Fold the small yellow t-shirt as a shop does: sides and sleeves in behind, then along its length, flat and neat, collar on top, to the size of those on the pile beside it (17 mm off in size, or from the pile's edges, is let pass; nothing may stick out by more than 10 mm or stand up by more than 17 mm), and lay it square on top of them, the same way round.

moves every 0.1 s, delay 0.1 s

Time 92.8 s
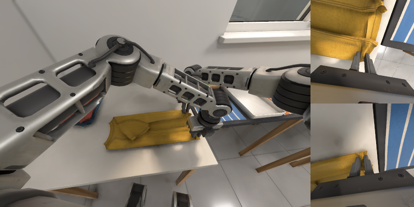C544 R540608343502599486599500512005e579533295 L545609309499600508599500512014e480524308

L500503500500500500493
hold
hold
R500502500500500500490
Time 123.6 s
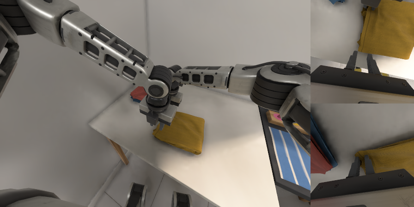C544 R516607342496600493588500453015e567533298 L502589309499600509589505454030e440498309

R500493500500499501500 L501500499500499501500
R500490500e503492500 L501499499500498502500
R500488500499499501500e502492499 L501499500500497502500
R500487500499499502500e503491499 L500500500500496502500
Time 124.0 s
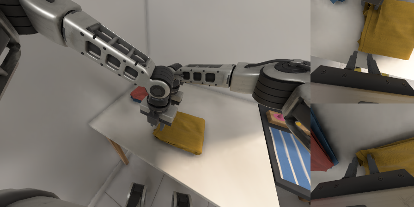C544 R516605342495600493589501454029e568531297 L502590309497600509589506456030e442498309

R501486500499499502500e504492499 L500501499499496502500
R501485500499498502500e504494499 L501500499499497502500
R500485500499497503500 L501500500499497502500
R500485499498496505500 L501500500500497502500
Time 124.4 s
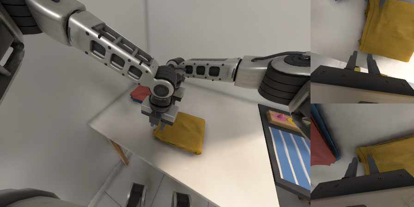C544 R516598342492599491590503456029e570527297 L502589308494600508591508460030e444498309

R500486497497495505500 L501500499500496502500
R499487497497494505500 L501500499499496502500
R498488496497494505500 L501500500499497501500
R498490496498495505500 L501500500500498501500
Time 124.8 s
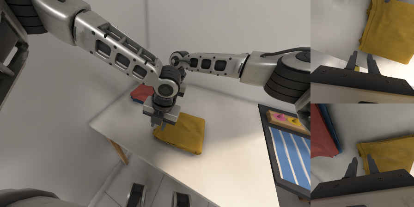C544 R516592341486598486593508463029e572527296 L503590308491599506593511465030e446498309

R499492497498497504500 L500500500500498501500
R500495498499498502500
L500500500
hold
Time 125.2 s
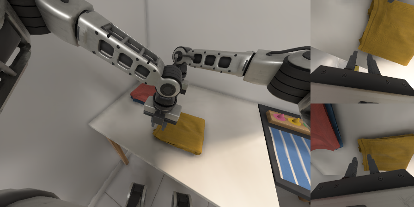C544 R515589340482597483594512467029e574526296 L503590308490599506594512467030e446498309

hold
B500500496
B500500483
B500500465
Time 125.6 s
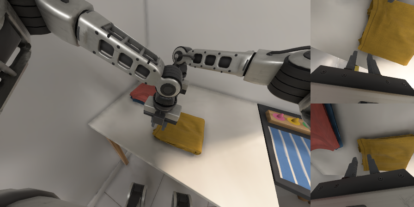C544 R515589340482597484594512467029e574526296 L503589308490599506594511467030e447498309

L501500500 B500500449
R502500500 B500500439
B500500435
B500500438
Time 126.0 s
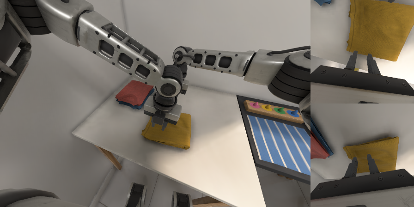C544 R516589340482597484594512467029e574526296 L503589308490599506594512467030e447498309

B500500448
B500500462
B500500480
R498500500
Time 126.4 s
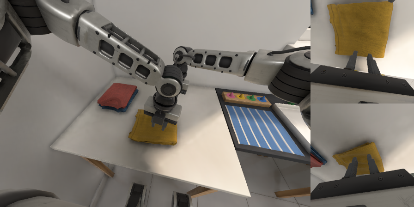C544 R516589340482597484594512467029e574526296 L503589308490599506594512467030e446498309

L499500500
hold
hold
hold
R501500499500499501500 L502500499500499501500
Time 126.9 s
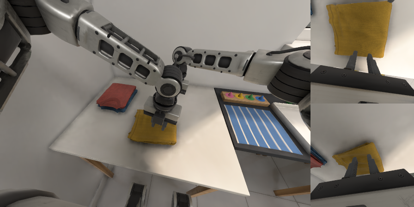C544 R515589340482597484594512467029e573527296 L503589308490599506594512467030e446498309

R503500499500498503500 L505500498500498503500
R505500498500497504500 L508500498499497504500
R505500498500496505500 L508500498499496505500
R505500498499496505500 L509501498499495505500
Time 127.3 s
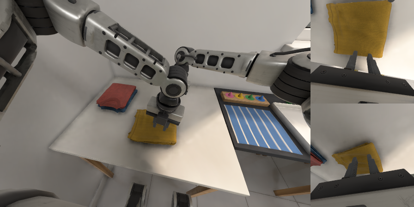C544 R517589339479596483594516470029e577528295 L505589308485599505594516470030e452499309

R505500497499495505500 L510501498499495506500
R506501497500495506500 L510501497499495506500
R506501497500495506500 L511500497499495506500
R506501498500495506500 L511501497499495506500
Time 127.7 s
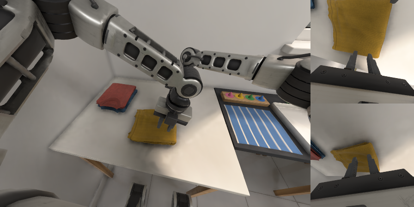C544 R519590338472594481594524477029e581530294 L509590307476597502594524477030e461501309

R505501498499494507500 L511501497499495506500
R506502498499494507500 L511501497499494507500
R506502498500495506500 L511501497499494507500
R505502498500496506500 L511502497499495506500
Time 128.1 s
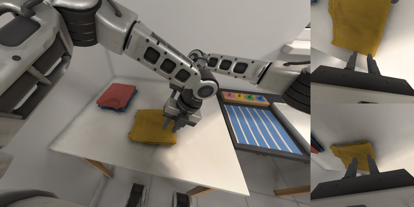C544 R522590337465591477593533485029e585533292 L514590305467594498593532485030e470504307

R505503497499496505500 L510503497499496505500
R505506497499496504500 L510506498499497504500
R504508499500497504500 L509509498499497504500
R503510499500498504500 L509511498500498503500e511519501
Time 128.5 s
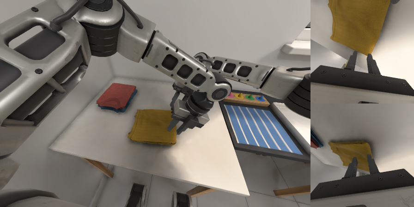C544 R524592336460588474591539490029e587536291 L519592304460592494591539489030e477509306

R503511499499498503500 L508511497500498503500e508523503
R503511499499498502500 L506511498499498502500e507520502
R502510499 L505509499499499502500e506515500
R501506499500500501500 L503505499e504510500
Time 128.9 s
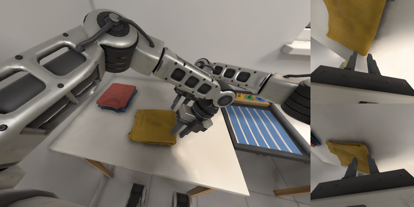C544 R525597336457586472590543492029e587539291 L522597303457590492590543492030e481517307

hold
L500500500
hold
hold
R500502500 L500503500
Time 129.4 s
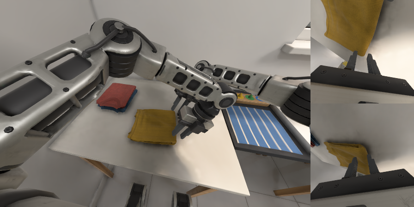C544 R525597336456585472590544492029e588540291 L522597303456589492590543491030e481518307

R500504500 L500505500
R500507500 L500507500
R500508500 L500508501e499509502
R499509500 L500509500e499513503
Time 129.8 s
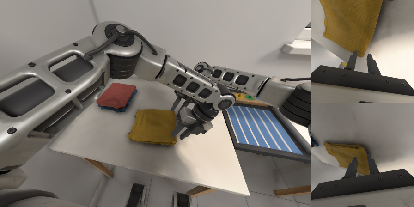C544 R525600336456585472590544492029e587541291 L522600303456589492590543491030e481520307

R499509500 L499510500500499500500e498513503
R500509500 L499510500e498510502
R500509500 L500509500
R500509500 L500509500
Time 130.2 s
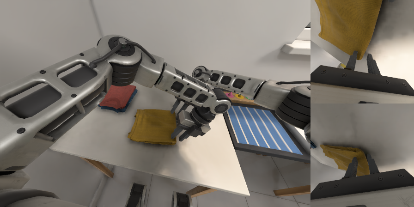C544 R525604336456585472590543492029e586543291 L522604303456589492590543492030e480525308

R500509500 L500509500
R500507500 L500508500
R500505500 L500506500e498507501
R500503500
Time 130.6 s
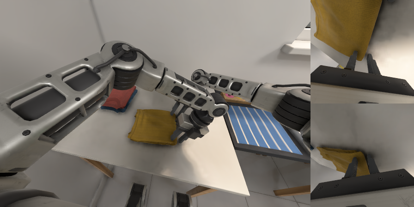C544 R525607336456585472590544492029e586544291 L522607303456589492590543492029e481528308

L499503500
hold
hold
R500503500500500500493 L499503500500500500493
L499504500
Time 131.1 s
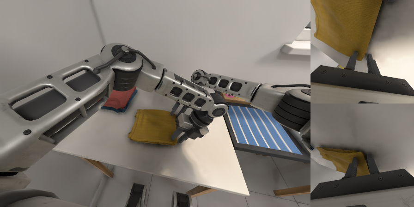C544 R525607336456586472590543492023e586544291 L522607303456590492590543492022e480528308

R499503500
hold
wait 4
R499503500500500500493 L500503500500500501490
L500504500500500501490
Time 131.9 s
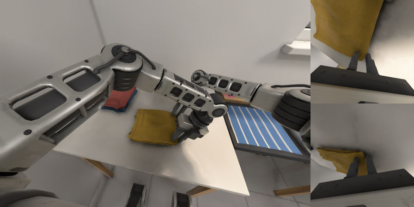C544 R525607336456586472590543492017e586545291 L522608303456589492590543492017e481528308

R499503500
R500502500500500500497
hold
hold
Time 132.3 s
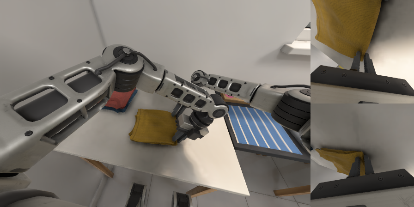C544 R525608336456586472590543492013e586545291 L522608303455589492589544492013e481529308

hold
L499502500500500499503
hold
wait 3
R500502500500500500493 L500503500499500500492
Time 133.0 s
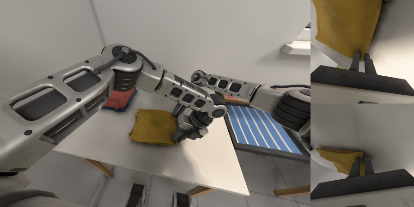C544 R525608336456586473590543492013e586545291 L522608303456589492590544492015e481528308

R500502500500500500493 L501503500499500500492
R500502500500500500493 L500503500500500500495
R501503500
hold
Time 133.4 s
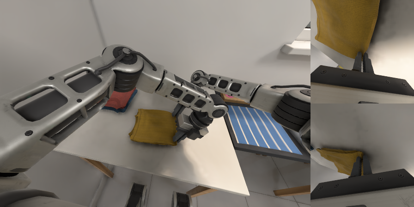C544 R525608336456585473589544492007e586545291 L522608303456589492590544492007e481529308

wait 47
R501499500 L500499500
R500495500 L500494500
R500492500 L499491500
R499489500 L499489500500500500490
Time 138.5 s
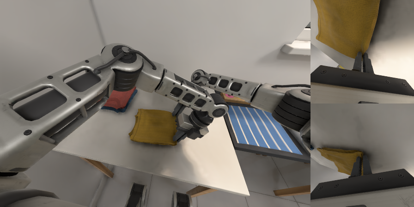C544 R524606336456585473590544492006e586544291 L522606303456589492590544492006e480527308

R499487500 L499487500
R498485500 L498485500
R498485500 L497485500499500499500
R497485500499500499500 L497484500
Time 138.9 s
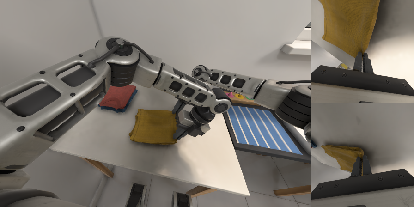C544 R524600336456586473590544492006e587541291 L521601303456589492590543492005e478524309

R496484501499500498500 L496484500500500499500
R494483501500500497500 L495484501500500498500
R494483501500500497500 L494483501500500497500
R493483500500500497500 L493483500500500497500
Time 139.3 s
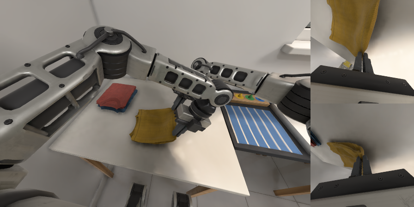C544 R522593336459587472591541492006e585537292 L519594303459591492591541492005e473519310

R493484500500500497500 L493483500499500497500e487486502
R493484501500500497500e492487504 L493484501499500498500
R493484501499500497500e491486504 L493484501500500498500
R492484501499500497500 L493485500500500497500
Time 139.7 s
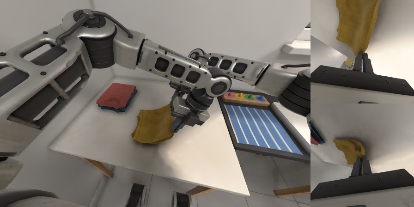C544 R519587336463589472593536492006e582532294 L516587304463592491593537492005e467513311

R492486500500500497500 L492486501499500497500
R492485501500500498500 L492485501499500497500
R493486501500500498500 L492486500500500498500
R492488501499500497500 L492488501500500498500
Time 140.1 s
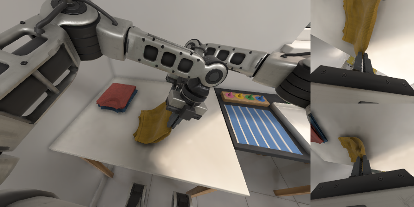C544 R516580337466590472594533491006e578528295 L513580304467594491594532491005e461509312

R493489500499500497500 L493489501500500498500
R493490501500500498500 L493490501500500497500
R494491501500500498500 L494491501
R494493501500500498500 L495493501499500498500
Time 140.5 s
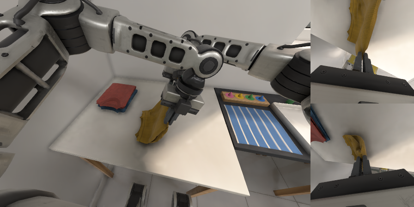C544 R513575337470591471595529491006e573525296 L510575304470595491595529491005e455507312

R497496500 L497496500
hold
hold
R500500500
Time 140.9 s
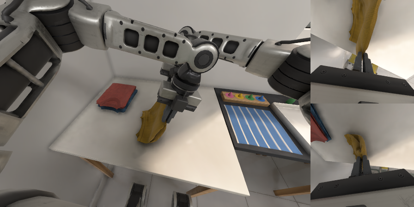C544 R511574337471591471596528491006e572524296 L509574304472595490596528491005e454507312

L500500500
hold
R499500500 L500499500
R498497500500500499500 L498496500500500499500
R496493500500500498500 L496493500500500498500
R494490500500500498490 L494491500500500498500
